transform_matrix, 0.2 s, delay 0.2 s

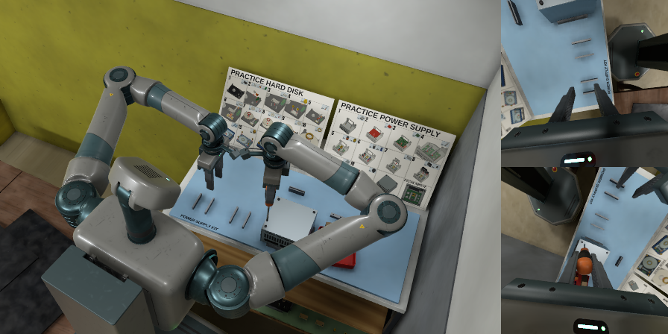R 450 -148 264, 0 0 -100, 92 38 1, 29. L 470 72 160, 0 0 -100, -100 -8 0, 48. Base. Camera -365 -507 1496, 55 29 -78, 51 -86 4
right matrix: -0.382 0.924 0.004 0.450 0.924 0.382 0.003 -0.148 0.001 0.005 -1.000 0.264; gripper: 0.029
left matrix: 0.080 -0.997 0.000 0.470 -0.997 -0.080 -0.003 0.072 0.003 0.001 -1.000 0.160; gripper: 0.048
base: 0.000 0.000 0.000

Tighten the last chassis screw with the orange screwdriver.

right matrix: -0.381 0.924 0.004 0.440 0.924 0.381 0.003 -0.150 0.001 0.005 -1.000 0.253; gripper: 0.000
left matrix: 0.080 -0.997 -0.001 0.470 -0.997 -0.080 -0.003 0.072 0.002 0.001 -1.000 0.160
